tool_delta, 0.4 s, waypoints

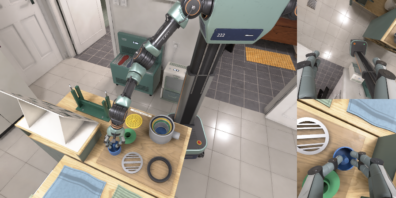R -171 829 377, -20 95 -25, -98 -21 0, 18, tips 0 -18 145, 12 17 146, -12 17 146. L 760 379 548, 0 100 0, -100 0 -2, 126, tips 0 75 145, 12 -74 147, -12 -74 147. Camera 915, 2 76 65, 100 -2 0

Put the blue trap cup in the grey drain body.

R498499508500500500499t500501500i500498500m500498500 L500500500500500499500
